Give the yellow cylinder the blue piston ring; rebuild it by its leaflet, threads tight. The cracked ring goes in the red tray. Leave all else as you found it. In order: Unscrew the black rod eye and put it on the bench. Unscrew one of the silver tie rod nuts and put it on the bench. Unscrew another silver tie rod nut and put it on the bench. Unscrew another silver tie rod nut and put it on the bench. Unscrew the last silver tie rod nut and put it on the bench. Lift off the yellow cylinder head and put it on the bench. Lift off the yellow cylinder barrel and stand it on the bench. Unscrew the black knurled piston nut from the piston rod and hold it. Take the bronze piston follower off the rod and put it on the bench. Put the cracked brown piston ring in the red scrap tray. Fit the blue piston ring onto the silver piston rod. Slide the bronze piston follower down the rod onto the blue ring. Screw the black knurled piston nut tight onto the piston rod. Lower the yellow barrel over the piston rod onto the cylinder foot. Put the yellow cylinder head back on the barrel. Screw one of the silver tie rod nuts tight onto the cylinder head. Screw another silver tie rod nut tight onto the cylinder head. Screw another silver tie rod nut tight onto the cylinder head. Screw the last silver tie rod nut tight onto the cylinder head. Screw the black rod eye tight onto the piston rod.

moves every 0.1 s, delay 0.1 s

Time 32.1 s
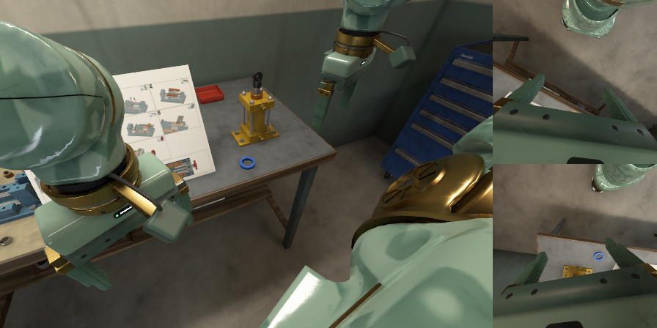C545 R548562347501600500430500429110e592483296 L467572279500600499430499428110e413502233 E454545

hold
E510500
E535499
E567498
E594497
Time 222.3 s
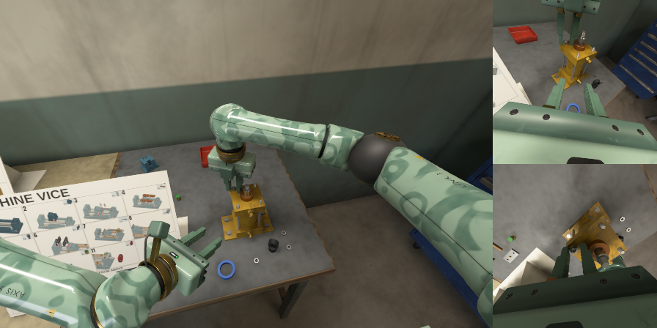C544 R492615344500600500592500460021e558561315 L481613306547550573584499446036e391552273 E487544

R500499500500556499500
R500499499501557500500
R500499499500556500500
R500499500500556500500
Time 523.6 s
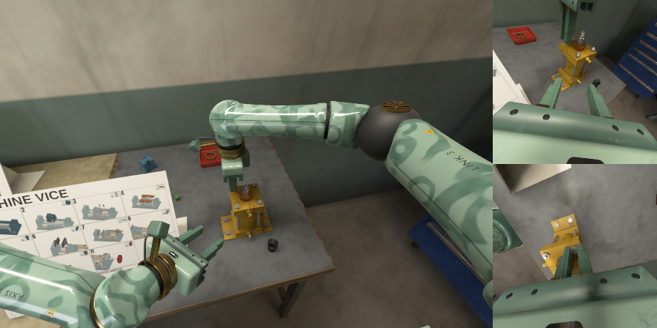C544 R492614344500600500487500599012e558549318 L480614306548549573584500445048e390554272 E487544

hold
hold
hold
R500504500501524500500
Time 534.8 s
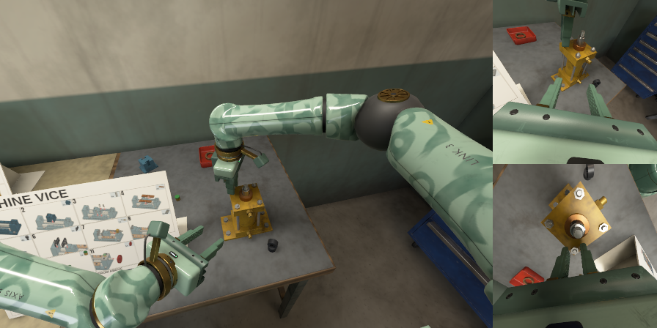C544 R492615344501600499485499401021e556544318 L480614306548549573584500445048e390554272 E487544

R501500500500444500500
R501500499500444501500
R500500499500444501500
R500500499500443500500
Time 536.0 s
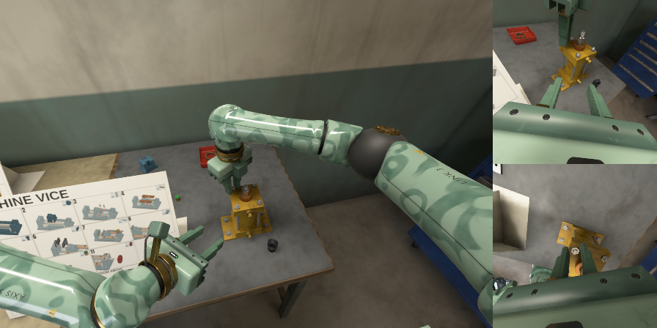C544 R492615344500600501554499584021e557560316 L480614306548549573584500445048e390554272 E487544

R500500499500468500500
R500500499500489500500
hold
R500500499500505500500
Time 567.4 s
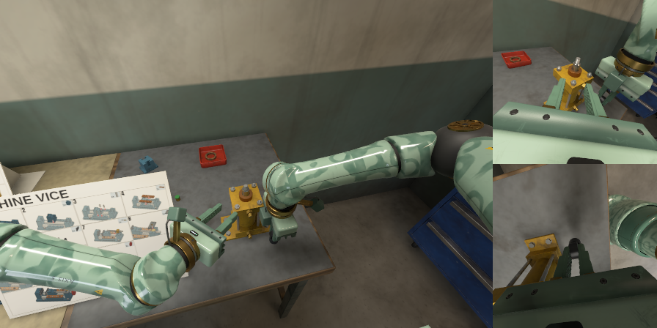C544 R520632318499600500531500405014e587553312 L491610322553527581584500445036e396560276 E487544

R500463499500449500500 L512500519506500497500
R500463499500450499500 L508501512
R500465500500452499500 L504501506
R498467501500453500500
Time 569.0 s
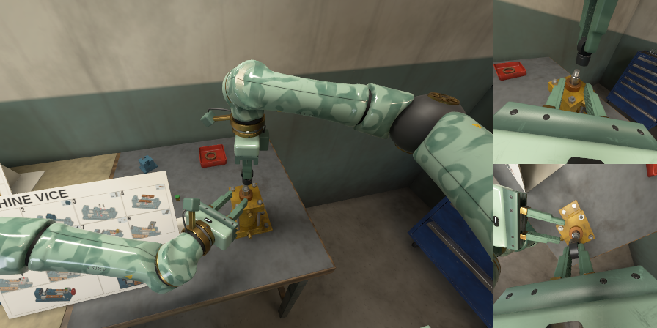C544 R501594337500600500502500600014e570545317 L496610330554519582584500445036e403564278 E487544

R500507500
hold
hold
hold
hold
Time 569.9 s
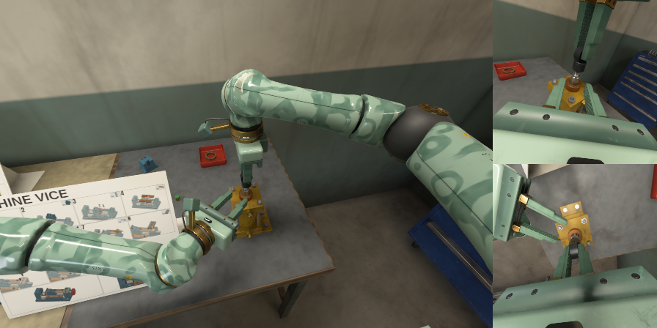C544 R501597338500600501471499596014e569550317 L496610330554519582584500445036e403564278 E487544

R500502499500481500500e494526496
R500504499500490500500e494525495
R500506500e495519496
R500506500e497512497
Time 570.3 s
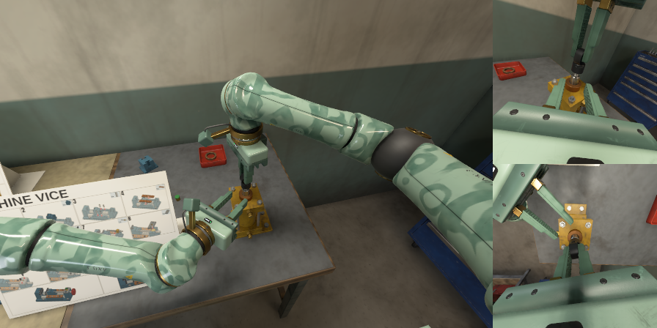C544 R501598338500600501454499589014e567559315 L496610330554519582584500445036e403564278 E487544

R500504499500500500500
hold
hold
R500502500500523500500 L504501505
R500502500500547499500 L507502511
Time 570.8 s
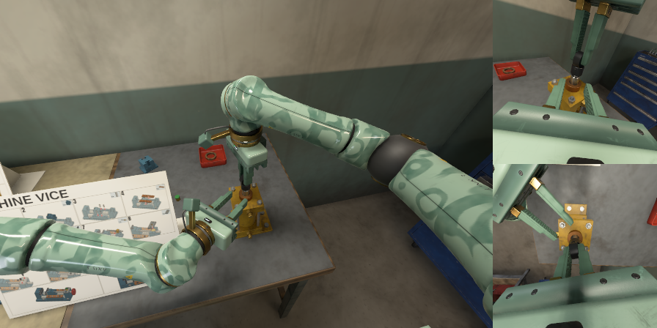C544 R501599338500600501453499588014e566562315 L496610330554519582584500445036e403564279 E487544

R500502500501555499500 L508502513500500499500
R500502500501556499500 L508501513
R500502500501556499500 L508501512
R500502500500555499500 L506502511500499500500
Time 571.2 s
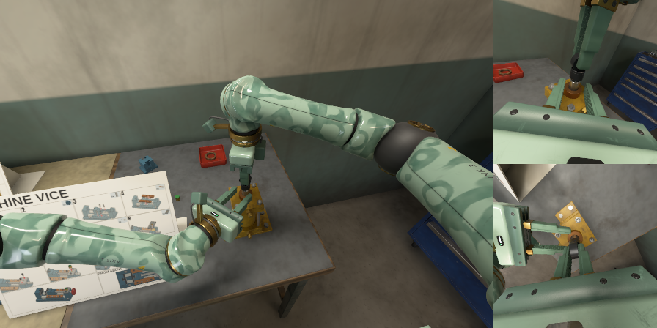C544 R500599338500600501538499592014e568554317 L500611336554518582584500445036e408565281 E487544

R500501500500555499500 L504501507
R500501500500556499500
R500501501500555499500
R499501501500555499500
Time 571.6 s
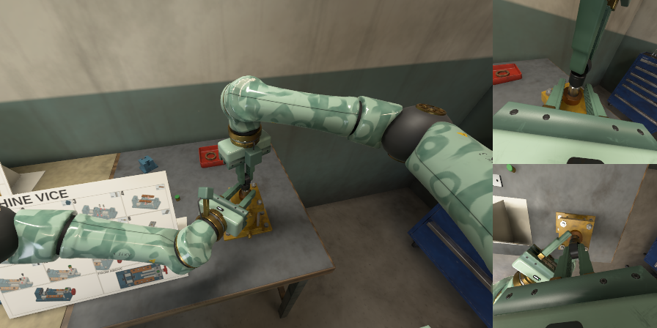C544 R501599338500600501590500543014e569549317 L501611338553518583584500446036e409565282 E487544

R499501501500555499500
R499501501500555499500
R499501501500556499500
R500501501500555499500
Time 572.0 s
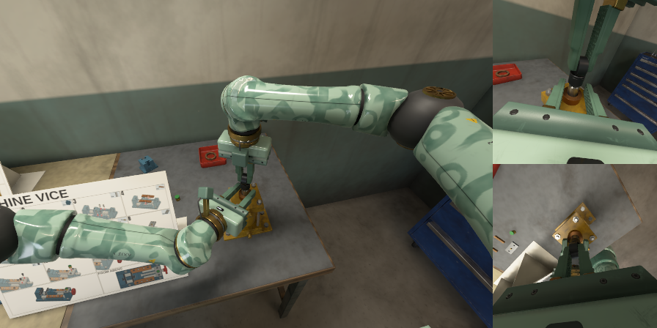C544 R500599339500600500592500461014e568542318 L501611338553518583584500446036e409565282 E487544

R500501501500554500500
R500501502500555500500
R500501502500556500500
R500501502500555500500
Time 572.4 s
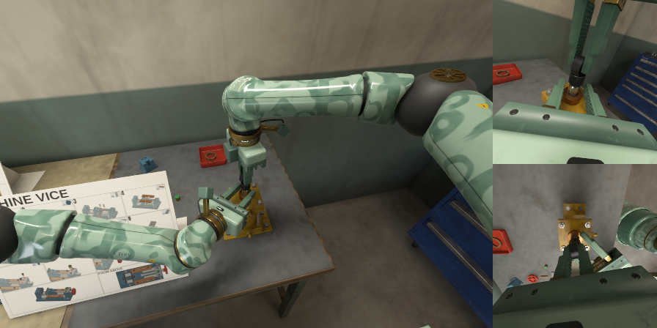C544 R501600338500600500532500405014e568536318 L501611338553518583584500446036e409565282 E487544

R500501502500555500500
R500501502500555500500
R500500502501555500500
R500500502501555500500
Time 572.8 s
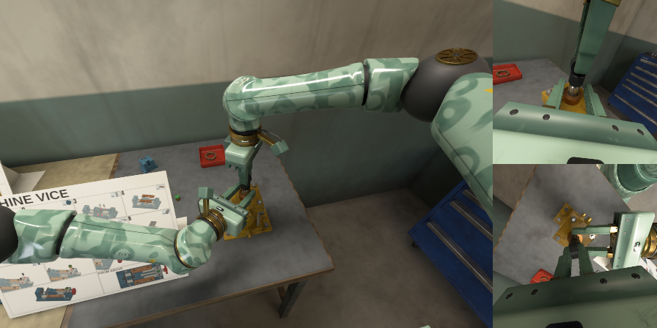C544 R501600338500600499451499413014e567529318 L501611338553518583584500446036e410565282 E487544

R500500502501555501500
R500500502501555501500
R500500502501555500500
R500500502502555500500
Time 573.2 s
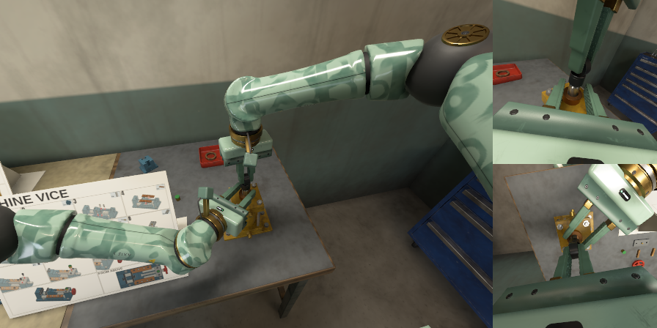C544 R501600338499600499402499479014e565523317 L501611338553518583584500446036e410565282 E487544

R500500502502555500500
R500499502502552500500
R500497502502531500500
R500494502502510500500
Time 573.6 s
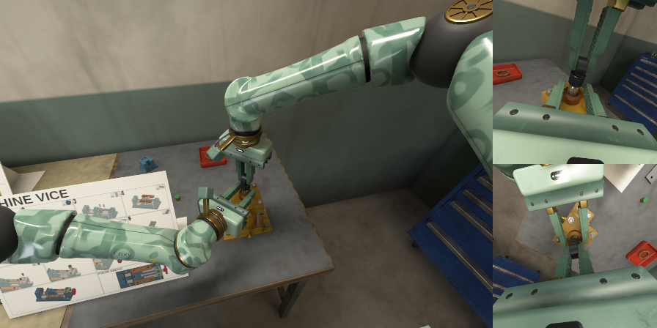C544 R501600338500600500418500557014e562516315 L501611338553518583584500446036e410565282 E487544

R500491502 L500500500
R500489502
R499491502
L500500499500500500471
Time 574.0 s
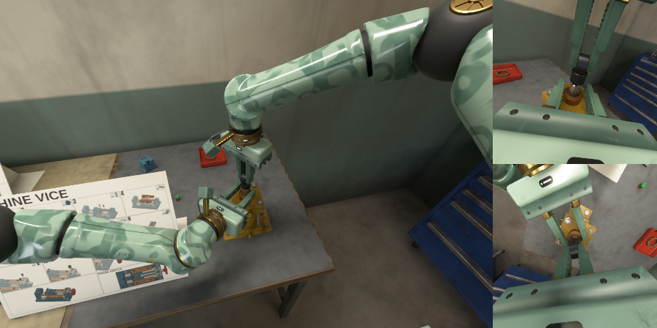C544 R501598338500600500423500564014e561514314 L501611338553518583584500446036e410565282 E487544

hold
hold
R500495502
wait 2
R500495502502500501528
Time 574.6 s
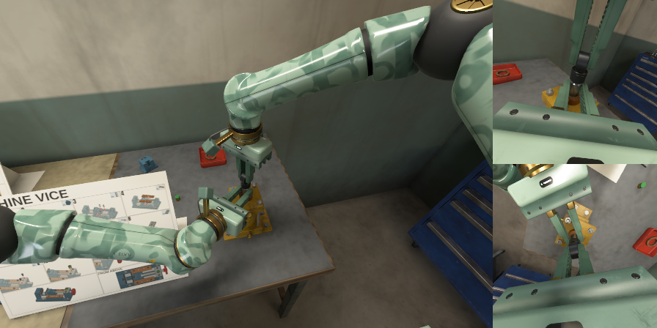C544 R501598338500600500423500564014e561514314 L501611338553518583584500446019e410565282 E487544

hold
R500495502501500500500
hold
R499500499501487500500
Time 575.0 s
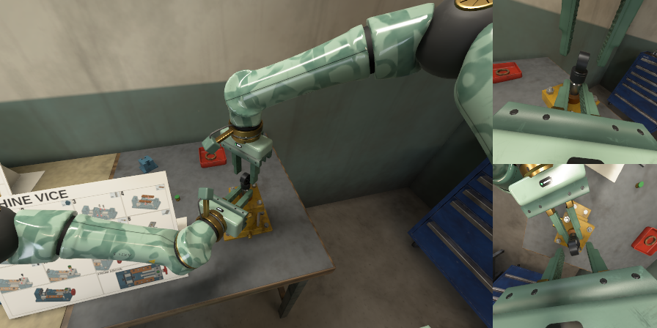C544 R501597338500600500424499565042e562513314 L501612338553519582584500446019e410565281 E487544

R499501499501465500500
R500502499500452500500
R501501500500449500500
R500500499500450499500
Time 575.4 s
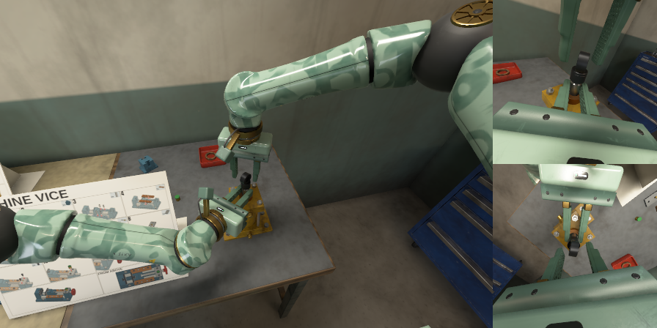C544 R501598338499600501400499505042e565520315 L501612338553519582584500446019e410565281 E487544

R500500499500450499500
R500501499500450500500
R501501499499450500500
R500500498500450500500
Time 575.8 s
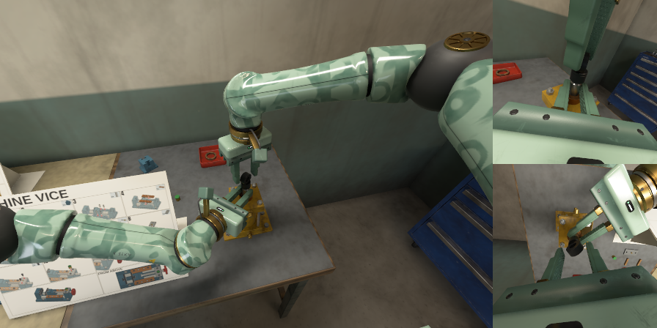C544 R501598339499600500419499441042e567525317 L501612338553519582584500446019e410565281 E487544

R500500498500450500500
R500500499500450499500e501511501
R500500499500449500500
R500500499500450500500
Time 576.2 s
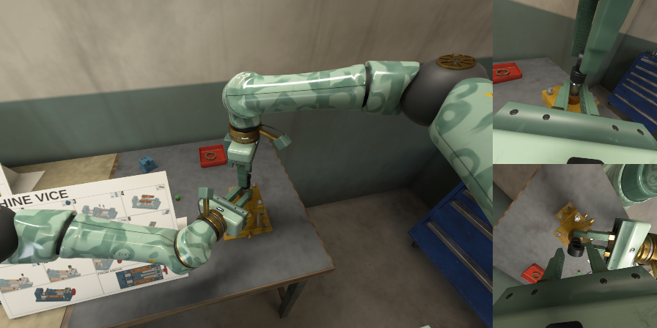C544 R501598338500600500484499401042e568532317 L501612338553519582584500446019e410565281 E487544

R501501499500450500500
R500501499500450500500
R500500499500451500500
R500500498500462500466
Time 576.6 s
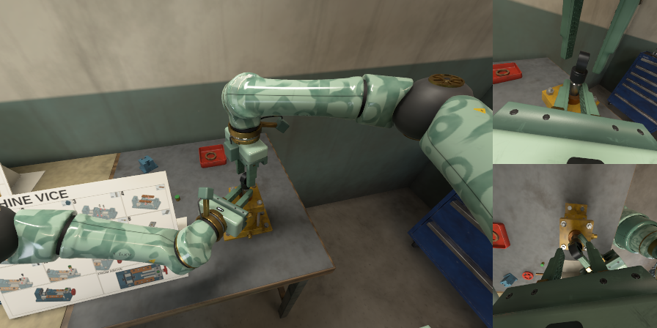C544 R501598339500600499558499418042e569538318 L501612338553519582584500446019e410565281 E487544

R500500499500482500500
R500499499
hold
R500499500501513500500
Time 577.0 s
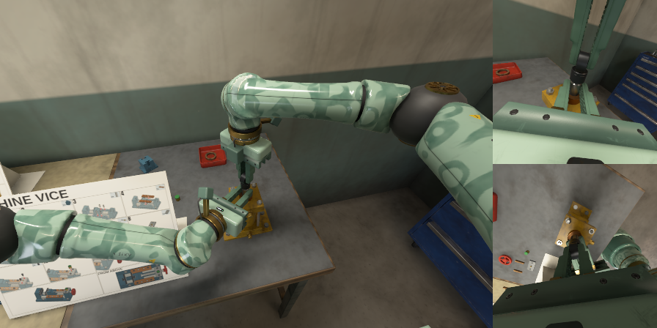C544 R501599338501600499577499436014e569541318 L501612338553519582584499446019e410565281 E487544

R500499500501535500500
R499499500500550500500
R499499500500554500500
R499499500501554500500
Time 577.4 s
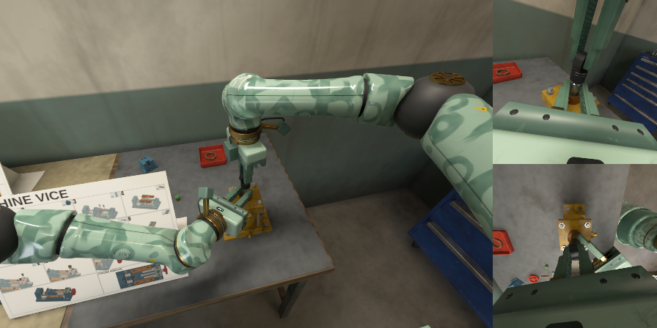C544 R501599338500600499532499405014e569538318 L501612338553519582584500446019e410565282 E487544

R499499501501555500500
R499499501501555500500
R499499501501555500500
R499499502501555501500
